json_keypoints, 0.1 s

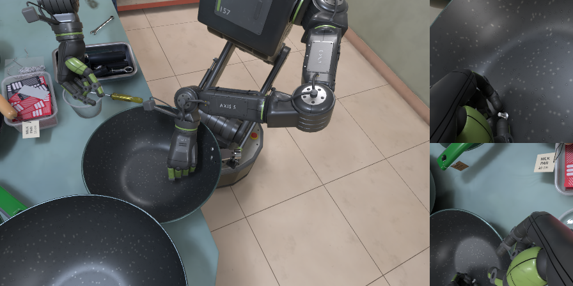R 544 -163 187, 9 90 -43, 54 -41 -74, 8, tips 15 30 124, 15 63 125, 6 44 74, -9 40 66, -21 39 60. L 519 62 3, 0 0 -100, -91 -42 0, 5, tips 17 -33 106, 18 -61 108, 7 -43 74, -10 -41 66, -22 -39 60. Camera 849 244 750, -53 -15 -83, -48 86 16
{"right": {"points": [533.4, -271.1, 238.2, 536.6, -157.6, 197.0, 551.4, -168.8, 176.6], "thumb": [14.8, 30.4, 124.4], "index": [15.3, 62.6, 125.2], "middle": [6.3, 43.6, 74.1], "ring": [-9.5, 39.8, 66.2], "little": [-21.3, 39.2, 59.9]}, "left": {"points": [519.3, 61.8, 122.9, 507.7, 56.4, 2.9, 530.0, 66.8, 2.8], "thumb": [17.3, -32.7, 106.3], "index": [18.4, -61.1, 107.6], "middle": [6.6, -43.5, 74.0], "ring": [-9.6, -40.7, 65.5], "little": [-21.6, -39.1, 59.7]}}

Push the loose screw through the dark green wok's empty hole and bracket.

{"right": {"points": [533.5, -271.2, 238.2, 536.6, -157.6, 197.1, 551.6, -168.9, 176.4], "thumb": [14.8, 30.7, 124.5], "index": [15.3, 63.7, 125.4], "middle": [6.2, 43.5, 74.1], "little": [-21.1, 39.3, 60.0]}, "left": {"points": [519.6, 61.3, 123.4, 508.8, 56.2, 3.5, 529.6, 65.9, 3.4], "thumb": [17.4, -35.2, 106.3], "index": [18.4, -58.6, 107.6], "middle": [6.6, -43.5, 74.2], "ring": [-9.6, -40.7, 65.7], "little": [-21.4, -39.1, 59.2]}}
